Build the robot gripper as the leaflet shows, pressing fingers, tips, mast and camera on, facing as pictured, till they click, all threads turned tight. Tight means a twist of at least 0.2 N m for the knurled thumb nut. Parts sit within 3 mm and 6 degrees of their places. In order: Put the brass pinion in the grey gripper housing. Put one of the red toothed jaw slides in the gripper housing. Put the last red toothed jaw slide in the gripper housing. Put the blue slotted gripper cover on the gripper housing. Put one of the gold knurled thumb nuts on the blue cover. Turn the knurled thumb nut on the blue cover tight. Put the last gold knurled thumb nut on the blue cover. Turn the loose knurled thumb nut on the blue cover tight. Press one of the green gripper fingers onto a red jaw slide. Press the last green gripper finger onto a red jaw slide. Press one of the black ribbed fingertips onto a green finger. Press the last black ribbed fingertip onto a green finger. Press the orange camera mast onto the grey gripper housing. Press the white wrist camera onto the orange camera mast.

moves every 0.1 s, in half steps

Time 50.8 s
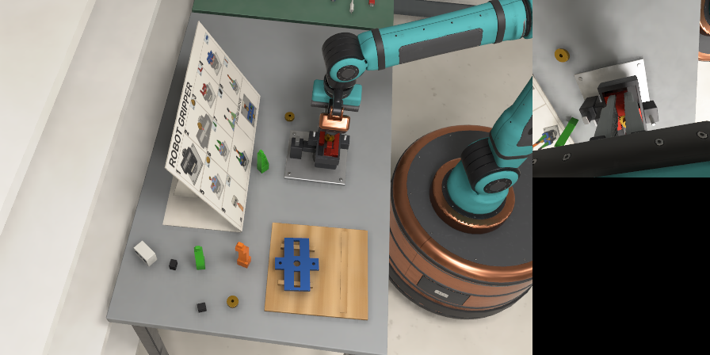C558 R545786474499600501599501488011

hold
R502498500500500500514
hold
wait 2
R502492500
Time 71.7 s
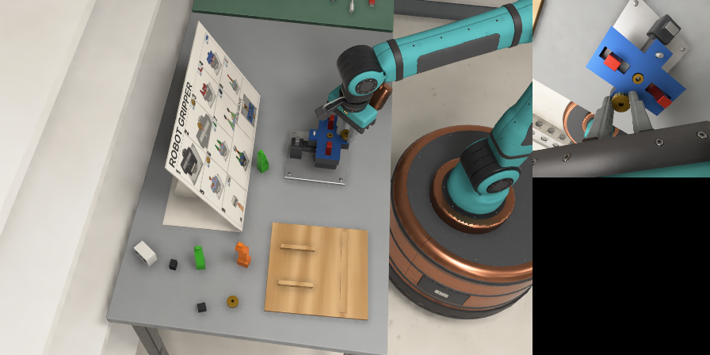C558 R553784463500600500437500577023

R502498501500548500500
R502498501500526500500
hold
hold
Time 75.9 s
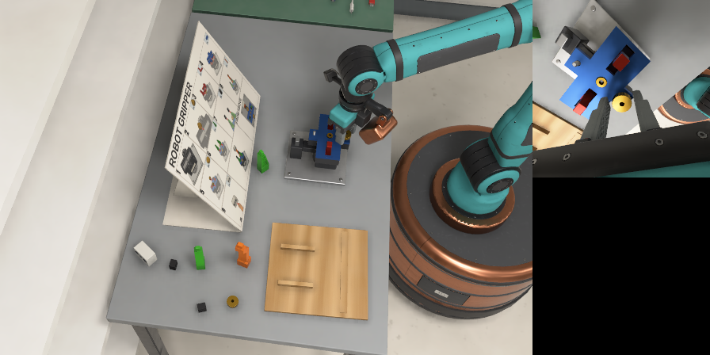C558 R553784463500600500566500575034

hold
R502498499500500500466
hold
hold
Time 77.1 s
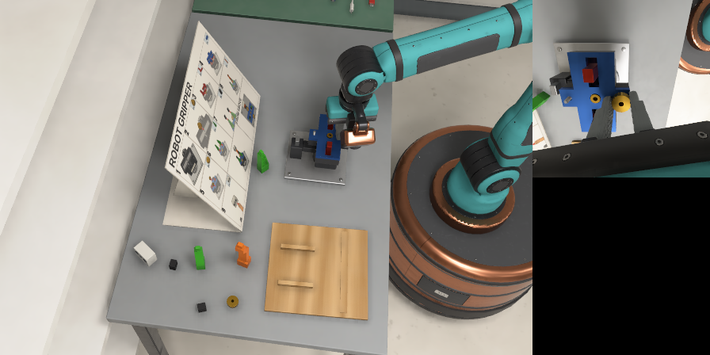C558 R553784463500600500600500501024

R500498498500634502500
R500498498498634502500
R501498497499634503500
R502498499498634501500
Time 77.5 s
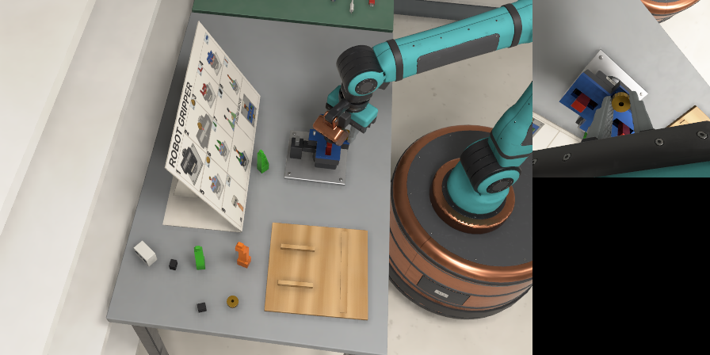C558 R553784463500600500568500427024

R502498499500634500500
R501496498500634500500
R501496498500634500500
R500496498500634502500
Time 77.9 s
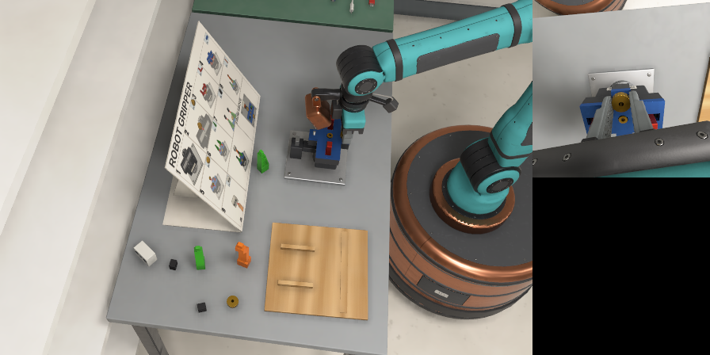C558 R553784463500600500493500400024

R500496498500634502500
R500496498500634502500
R500496500500634500500
R502496499500632500500
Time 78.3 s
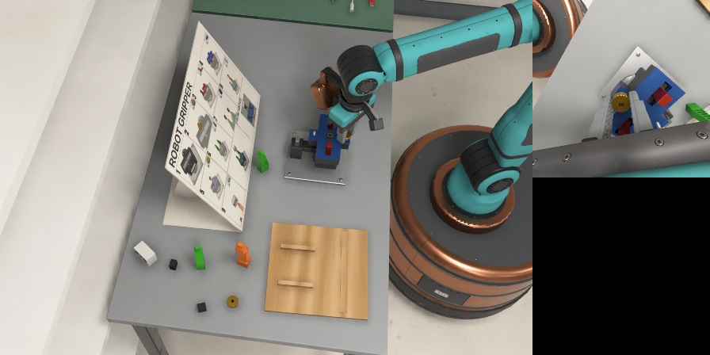C558 R553784463500600500422500437024

R501496499500632500500
R501496498500634500500
R501496498500634500500
R500496498500634500500
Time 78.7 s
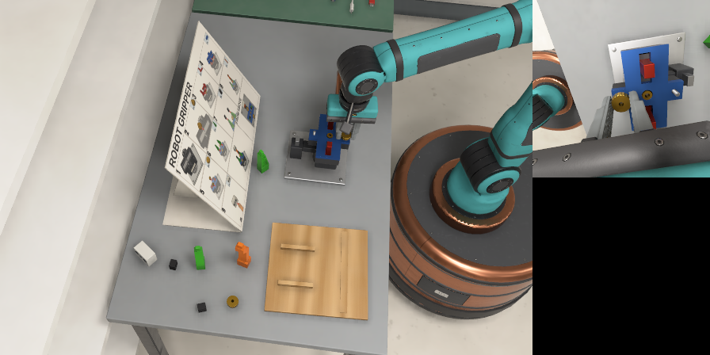C558 R553785463500600500401500514024

R500496498500634500500
R502496500500626500500
R502496499500608500500
R502496499500584500500
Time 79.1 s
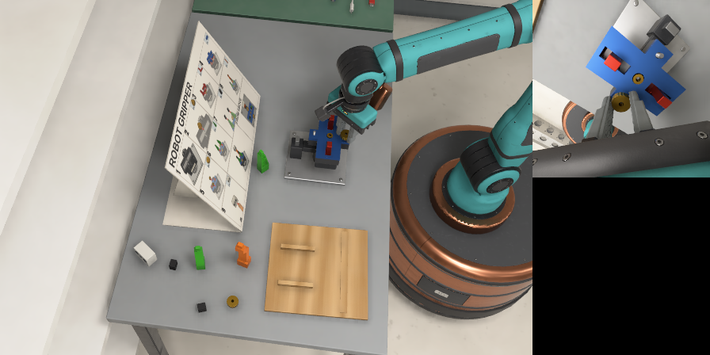C558 R553785463500600500436500577024

R501496499500560500500
R501496498499538502500
hold
hold
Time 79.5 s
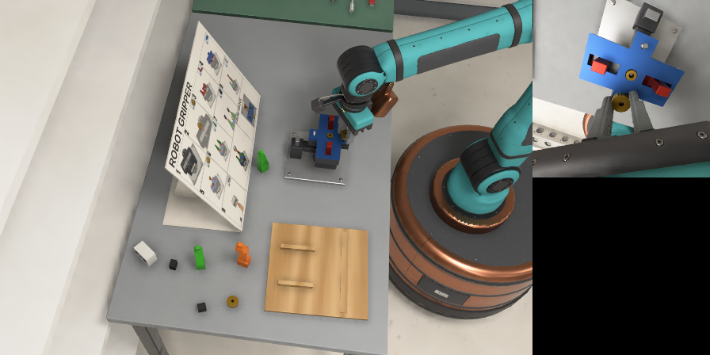C558 R553785463500600500455500589024

R501496498500502500500
hold
hold
hold
R502498501
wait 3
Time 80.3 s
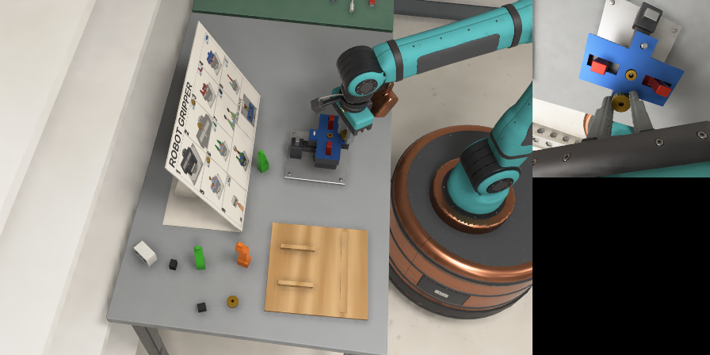C558 R553785463500600500455500589024

R503498499500500500511
hold
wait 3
R500498500
R500498500499490502500
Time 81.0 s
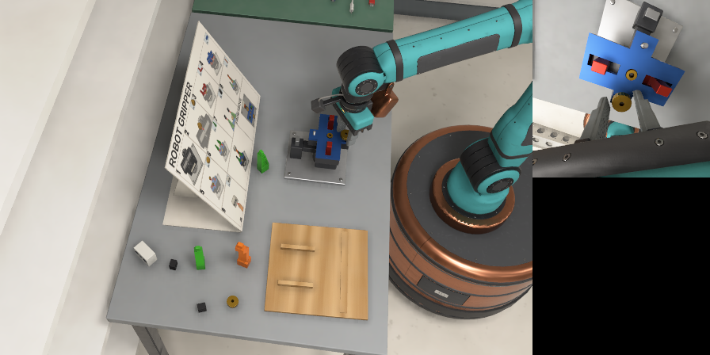C558 R553785463500600500455500590035

R500498500499470502500
R502498501500440500500
R502498501500410500500
R503498500500388500500
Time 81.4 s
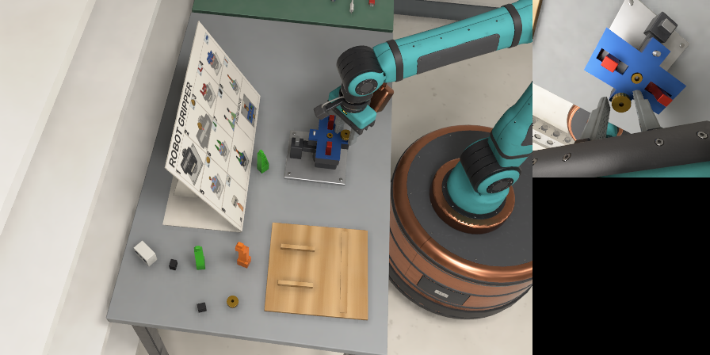C558 R553785463500600500430500572035

R503498500500378500500
R503496500500374500500
R500498500500374500500
R502498500500372500500
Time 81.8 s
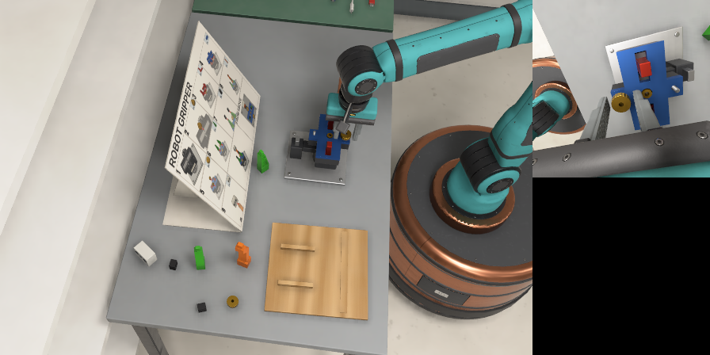C558 R553784463500600500400500503035

R502498500500374502500
R502498500500374502500
R502498501499374502500
R502498501500374500500
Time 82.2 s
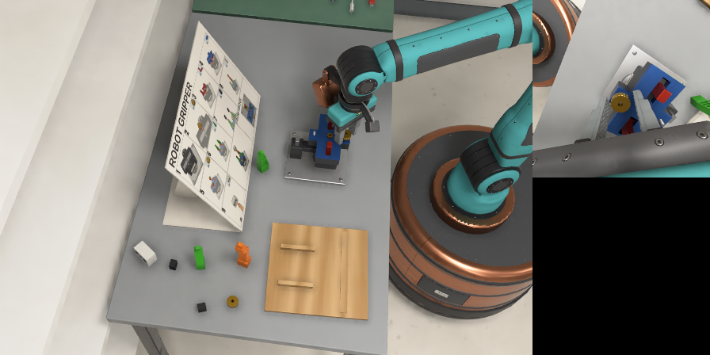C558 R553785463500600500428500431035

R501498501500374500500
R503498500500374500500
R503498501500374500500
R502498500500374500500
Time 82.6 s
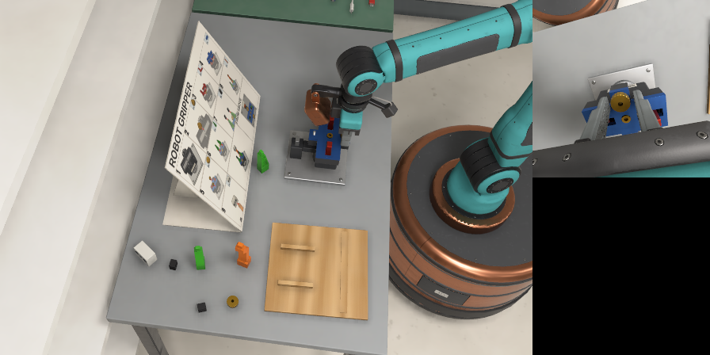C558 R553785463500600500498500400035

R502498500500374500500
R502498500500372500500
R502498501500372500500
R502496501499374502500
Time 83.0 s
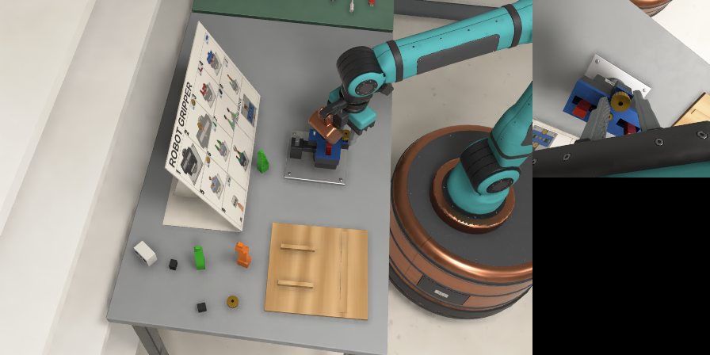C558 R553785463500600501569500428035

R501498501499374501500
R501498502500374500500
R502498499500374500500
R502498500500374498500
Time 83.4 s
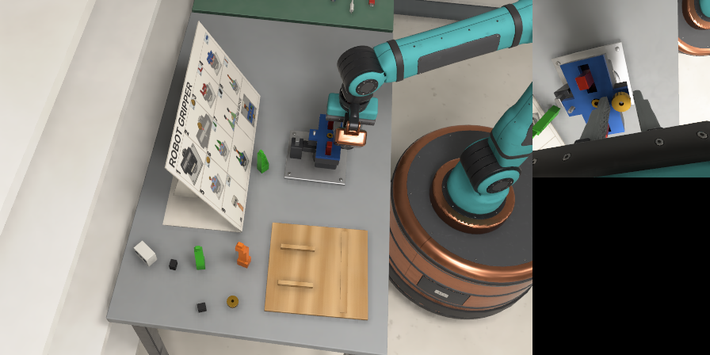C558 R553785463499600500600501498035

R502498500500374498500
R502498500500374500500
R502498501500374500500
R502498501500378500500
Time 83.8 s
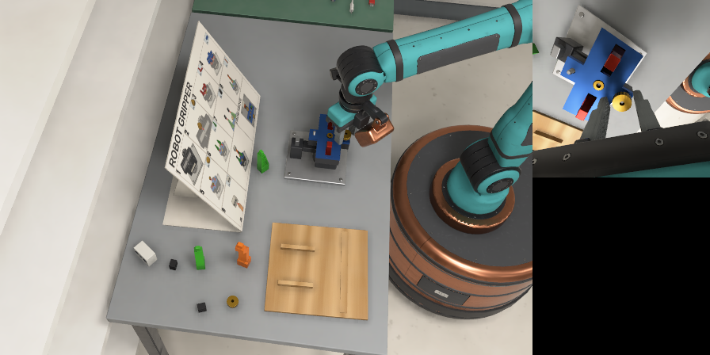C558 R553785463500600500572500569035

R501498501500392500500
R500498500500412500500
R502498499500438500500
R502498499500460500500
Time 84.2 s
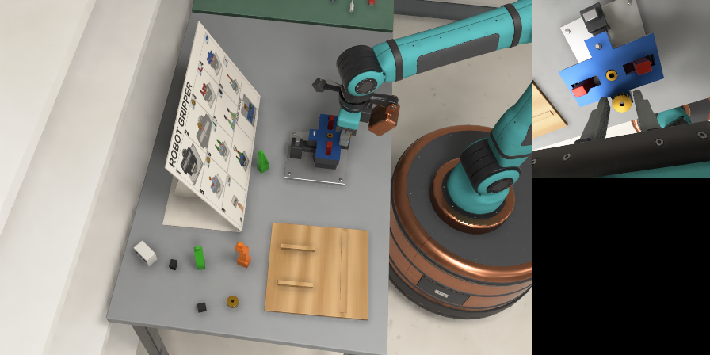C558 R553785463500600500522500598035

R502498502500480500500
hold
hold
R502498500500500500465
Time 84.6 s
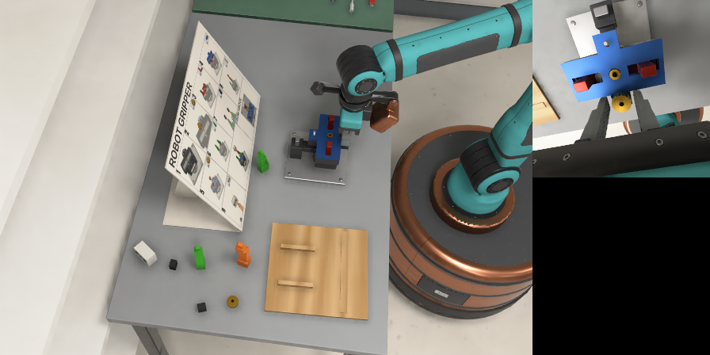C558 R553785463500600500513500599035

hold
hold
hold
R502498500500510500500
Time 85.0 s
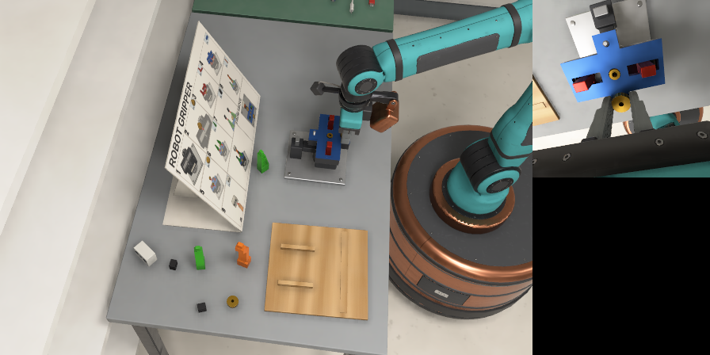C558 R553785463500600500513500599024

R502498500500530500500
R502498500500560500500
R502498500500590500500
R502498499500612500500
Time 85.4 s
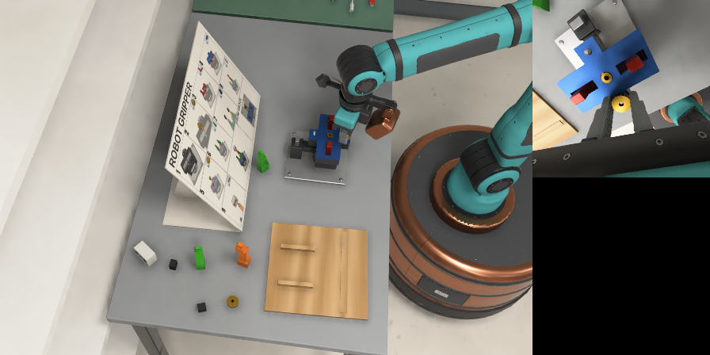C558 R553785463500600500550500586024

R502498499500622500500
R502498499500626500500
R501498499500626500500
R501498498500626500500
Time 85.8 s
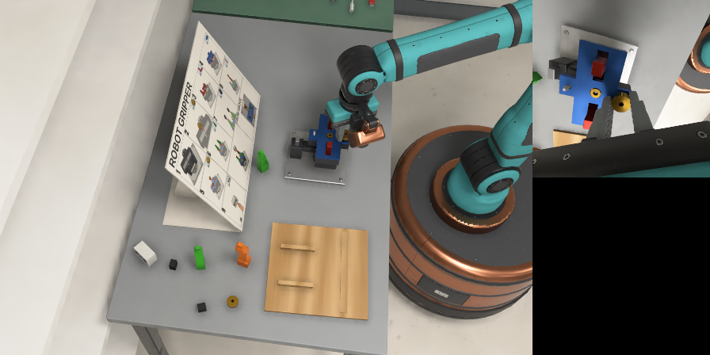C558 R553785463500600500596500526024

R501498498500626500500
R500498498500626500500
R500498498500626500500
R502498498500626500500
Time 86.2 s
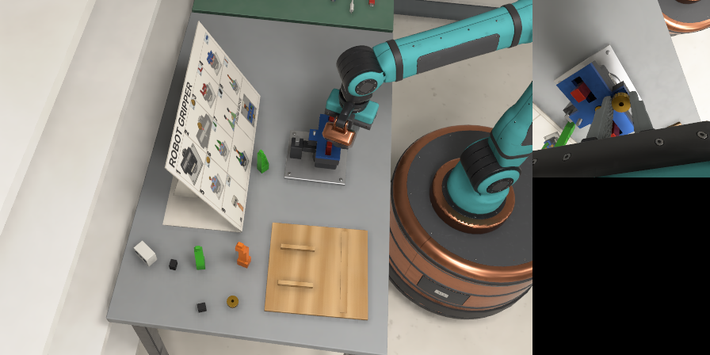C558 R553785463500600500587500450024

R501496497500626500500
R500496497498626501500
R501496499499626501500
R501496498499626502500
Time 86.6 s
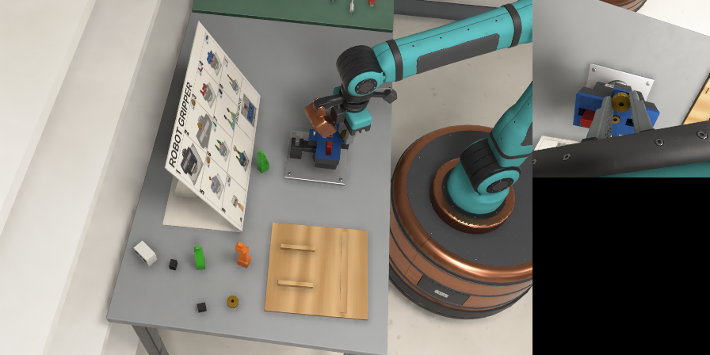C558 R553785463500600500526500404024

R501496498499626502500
R500496498500626502500
R500496498500626500500
R500496498500626500500
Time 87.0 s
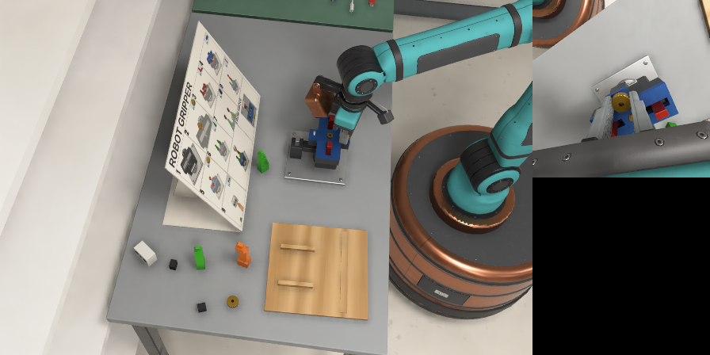C558 R553785463500600500451500413024

R500496500500628500500
R500496500500628500500
R500496500500626500500
R500496500500626500500
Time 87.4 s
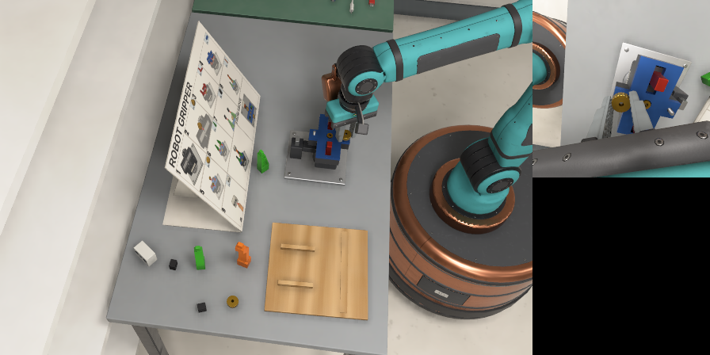C558 R553785463500600500404500474024

R500496500500626500500
R500496500500626500500
R500496500500626500500
R502496500500620500500
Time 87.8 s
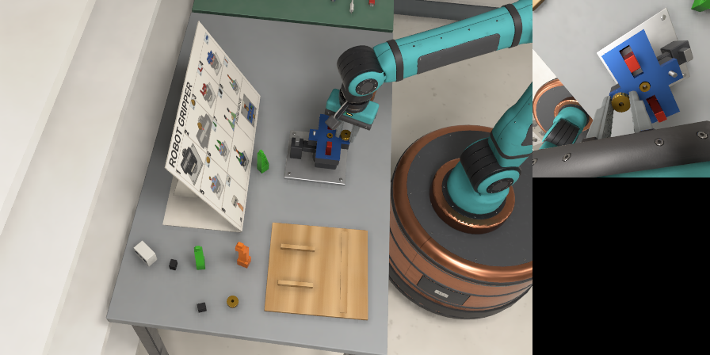C558 R553785463500600500413500550024

R502496499500608500500
R502496499500588500500
R501496499500564500500
R501496498500540500500
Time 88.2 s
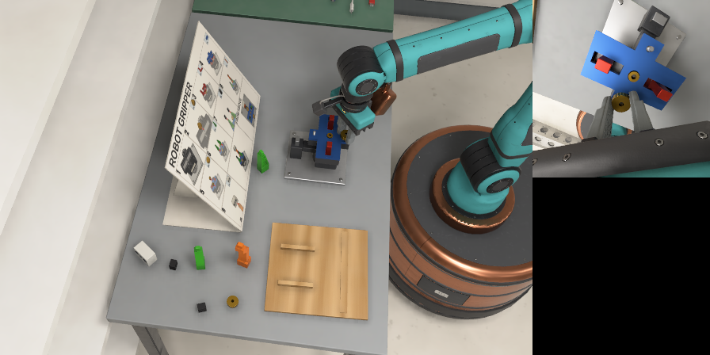C558 R553785463500600500449500586024

R501496498500520500500
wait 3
R502498501500500500500
hold
hold
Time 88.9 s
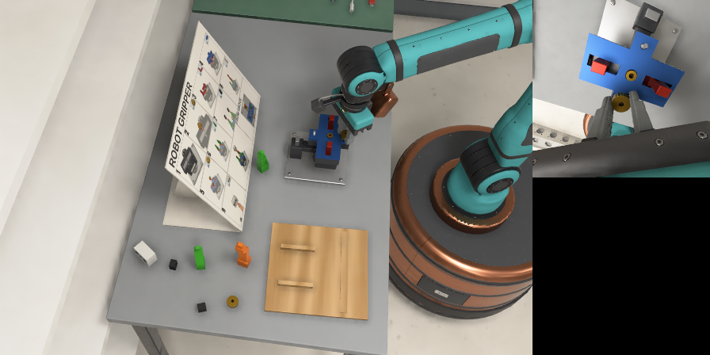C558 R553785463500600500455500589024

hold
R503498499500500500510
hold
hold
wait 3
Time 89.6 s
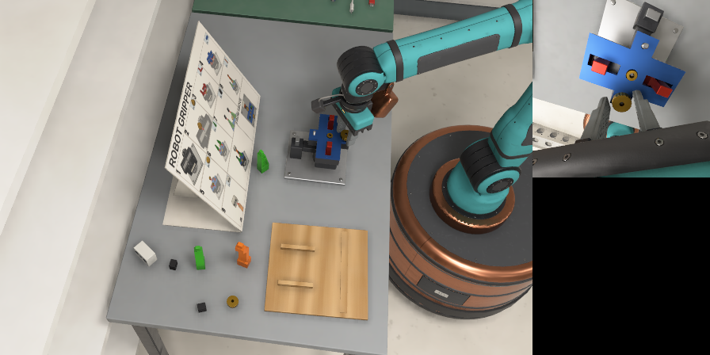C558 R553785463500600500455500589034

R500498500500494500500
R500498500500474500500
R500498500500446500500
R502498501500412500500
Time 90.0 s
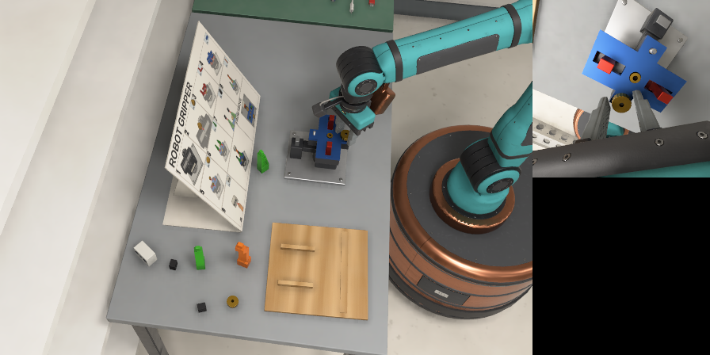C558 R553785463500600500438500578034

R503498500500386500500
R503498500500372500500
R503498500500366500500
R503498501500366500500
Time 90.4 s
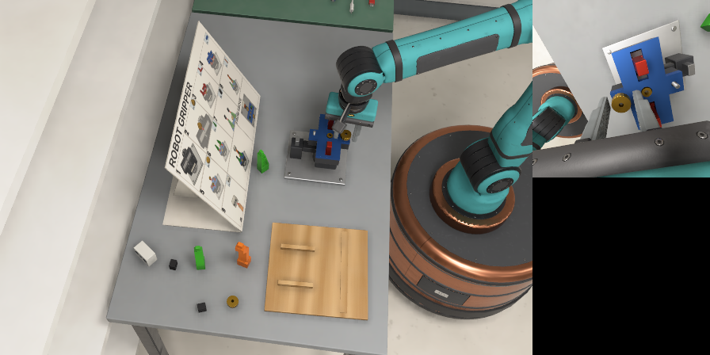C558 R553785463500600500401500511034

R502498500500366502500
R502498500500368502500
R502498500500366502500
R502498501500366500500
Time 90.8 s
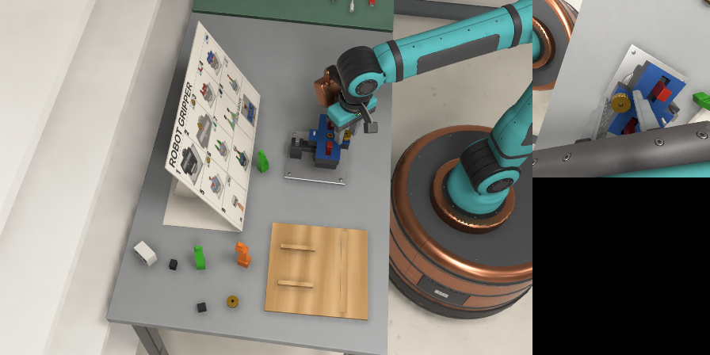C558 R553785463500600500425500434034

R502498501500366500500
R501496501500368500500
R503496501500368500500
R502498499500366500500
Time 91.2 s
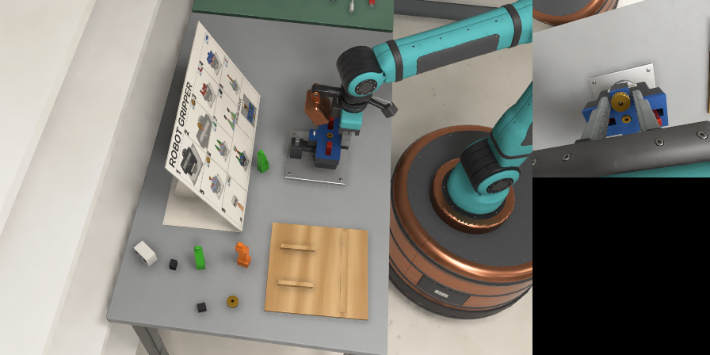C558 R553785463500600500497500400034

R502498500500366500500
R502498500500366500500
R502498501500368500500
R502498501500368500500
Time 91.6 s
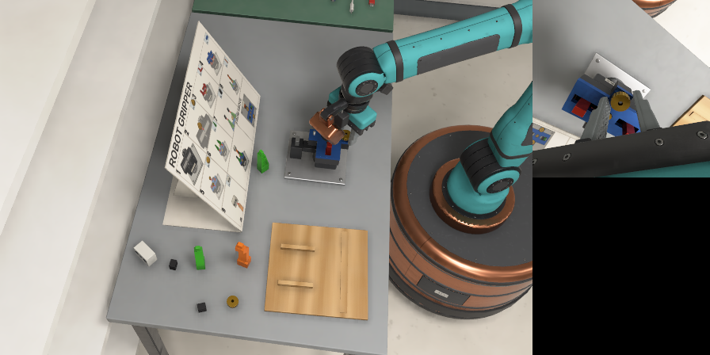C558 R553785462500600501572500431034

R502498501498370499500
R501498502499384498500
R501498502500406500500
R502498499500432500500
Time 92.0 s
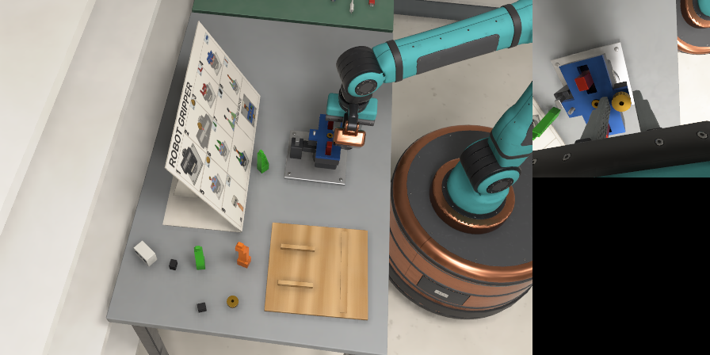C558 R553785463500600500600500492034

R502498500500454500500
R502498500500476500500
hold
hold
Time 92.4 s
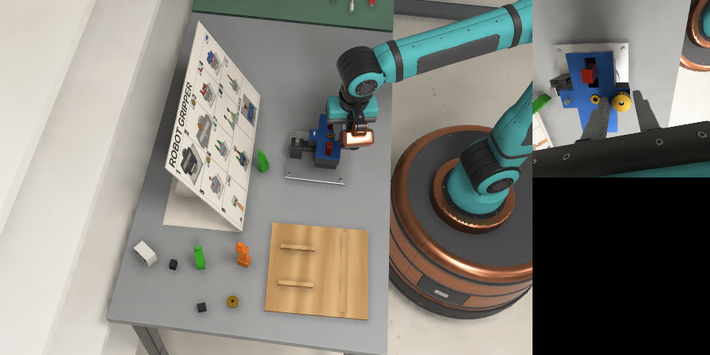C558 R553785463500600500600500508034

R502498500500500500465
hold
hold
hold
